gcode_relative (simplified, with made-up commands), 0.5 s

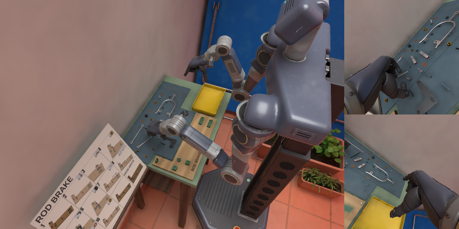R 399 -201 203, 0 -1 -100, 100 0 0, 70, tips 15 -12 123, 15 104 124, 6 43 75, -10 40 66, -22 39 60. L 478 106 41, 8 -2 -100, -96 28 -8, 18, tips 17 -22 107, 17 -66 108, 6 -43 75, -10 -40 66, -21 -39 60. Base. Camera 138 705 1005, 26 -59 -76, -92 -39 0

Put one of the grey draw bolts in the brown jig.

T1 G91 G1 X0.0 Y0.0 Z0.0 A0.0 B0.0 C0.0 S70.3
T2 G91 G1 X3.5 Y-3.7 Z-9.0 A0.0 B0.0 C0.0 S11.5
T2 M100 (thumb) -0.2 -2.8 0.0
T2 M100 (index) 0.7 2.7 0.1
T2 M100 (middle) 0.0 -1.0 0.0
T2 M100 (ring) 0.0 -1.0 0.0
T2 M100 (little) -0.3 0.1 -1.0
